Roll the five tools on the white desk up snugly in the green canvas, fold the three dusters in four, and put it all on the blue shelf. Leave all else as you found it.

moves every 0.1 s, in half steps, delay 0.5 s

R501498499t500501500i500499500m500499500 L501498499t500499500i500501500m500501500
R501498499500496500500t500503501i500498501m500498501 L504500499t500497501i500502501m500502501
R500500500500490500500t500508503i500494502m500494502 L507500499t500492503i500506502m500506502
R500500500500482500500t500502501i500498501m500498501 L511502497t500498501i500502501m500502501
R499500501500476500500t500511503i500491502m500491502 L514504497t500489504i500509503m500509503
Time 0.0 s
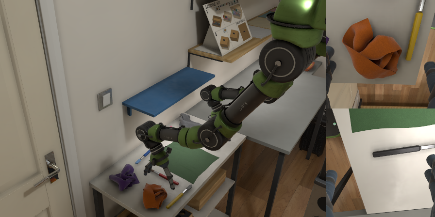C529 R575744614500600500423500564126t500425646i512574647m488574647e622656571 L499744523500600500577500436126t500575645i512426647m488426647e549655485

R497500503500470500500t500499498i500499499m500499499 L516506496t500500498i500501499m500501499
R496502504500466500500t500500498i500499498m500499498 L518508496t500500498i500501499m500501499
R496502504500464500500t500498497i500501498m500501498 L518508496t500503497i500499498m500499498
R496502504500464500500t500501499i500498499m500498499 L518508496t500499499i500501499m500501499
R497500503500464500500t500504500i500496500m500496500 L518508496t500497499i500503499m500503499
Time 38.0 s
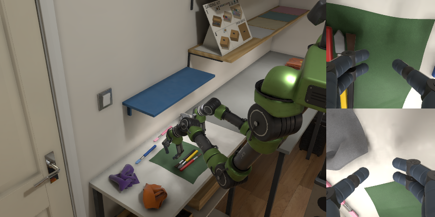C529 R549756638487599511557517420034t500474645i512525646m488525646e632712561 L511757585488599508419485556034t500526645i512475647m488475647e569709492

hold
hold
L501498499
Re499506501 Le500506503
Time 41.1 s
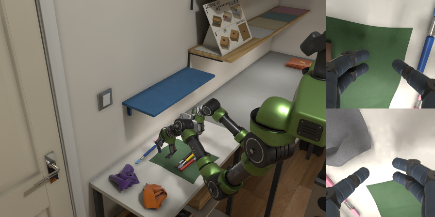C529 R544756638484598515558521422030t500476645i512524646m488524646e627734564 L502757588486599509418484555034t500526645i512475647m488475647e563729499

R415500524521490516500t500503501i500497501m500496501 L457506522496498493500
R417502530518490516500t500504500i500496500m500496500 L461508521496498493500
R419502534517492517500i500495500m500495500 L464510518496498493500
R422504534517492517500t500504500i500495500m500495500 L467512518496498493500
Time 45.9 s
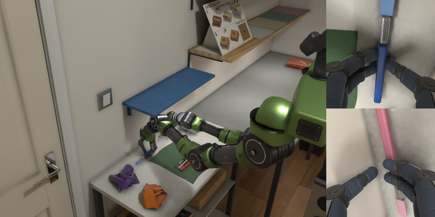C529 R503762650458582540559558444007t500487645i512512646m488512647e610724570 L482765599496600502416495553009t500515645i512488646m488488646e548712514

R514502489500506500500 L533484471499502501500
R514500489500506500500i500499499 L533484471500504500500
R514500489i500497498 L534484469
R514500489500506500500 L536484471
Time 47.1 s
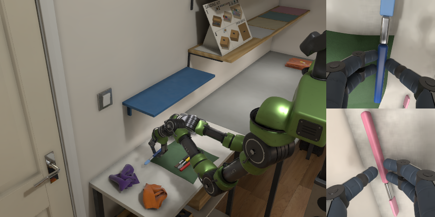C529 R510762646462582543554557438009t500487645i512512646m488514647e615729566 L496758588486599509419484556009t500515645i512488646m488488646e560728500

R507498493 L529492478494502494500
R507498493 L524494482497502494500
L517496486
hold
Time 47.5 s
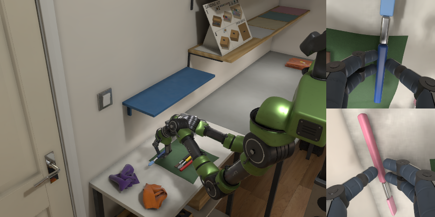C529 R511762645463582544553557437008t500487645i512512646m488513647e616729565 L501757584490599507419488557009t500515645i512488646m488488646e562730497

hold
hold
hold
R500496500497500497500t500498500i500501500m500501500
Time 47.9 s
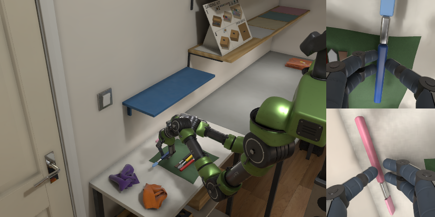C529 R512762644464582544552557437008t500487645i512512646m488512647e617730564 L506756580493600505419492559009t500515645i512488646m488488646e563731496

R500494500493498493500t500496500i500503500m500503500
R499490501486496488500
R497488503482492484500t500496500i500504500m500504500
R496486504478490483500t500497500i500504500m500503500
R493488504476490481500t500496500i500504500m500504500
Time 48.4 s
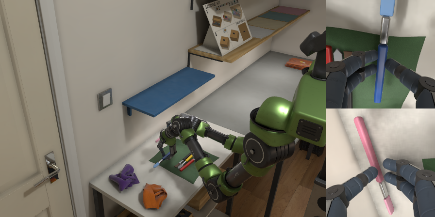C529 R512762643464582544552557436008t500487645i512512646m488512647e617730564 L507756580494600504419493559009t500515645i512488646m488488646e564731496

R490490504478490480500
R487494507478490480500t500497500i500503500m500503500
R486498511479490478500
R483500514478490480500t500498500i500503500m500502500
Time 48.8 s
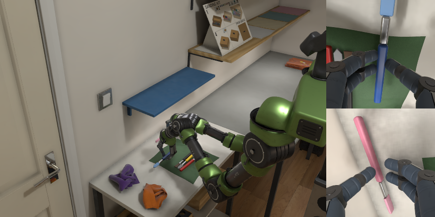C529 R512761644468587538557549434015t500483645i512515646m488515647e613727567 L507756580494600505419493559009t500515645i512488646m488488646e564731496

R483504514478488480500i500502500m500502500
R484508512478490480500
R487514510481492480500
R491516508483494483500
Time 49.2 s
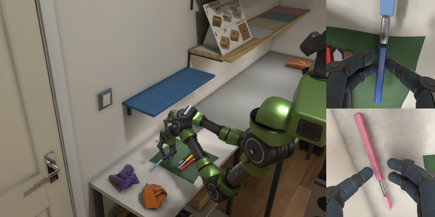C529 R511761645476594525565535432022t500479645i512519647m488519647e607721573 L507756580494600505419493559009t500515645i512488646m488488646e564731496

R496518504487496487500
R499518501
R500512500496500496500
hold
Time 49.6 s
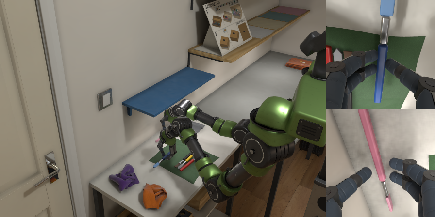C529 R508762647486598513572519433026t500478645i512521647m488521647e599712580 L507756580494600505419493559009t500515645i512488646m488488646e564731496

hold
hold
hold
Rt500504500i500496500m500496500
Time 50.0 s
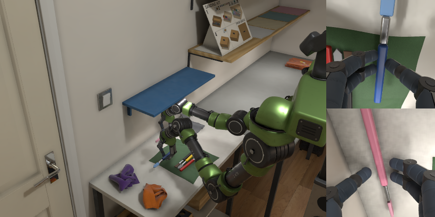C529 R507765648493600506574509433026t500478645i512521647m488521647e595705583 L507756580494600505419493559009t500515645i512488646m488488646e564731496

Rt500505500m500495500
Ri500495500
Rt500505500i500496500m500495500
Rt500505500i500496500m500496500
